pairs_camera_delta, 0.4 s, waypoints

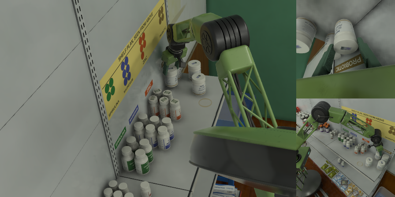R 106 -133 1867, -10 58 81, -80 44 -41, 59. Base. Camera 1145, -11 -78 -61

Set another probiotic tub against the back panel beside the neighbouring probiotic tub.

position x=-1 y=+7 z=+8 rotation rx=+0.0 ry=+0.1 rz=+0.0 grip=-8 | base forward=+0 left=+0 turn_left=+0.0
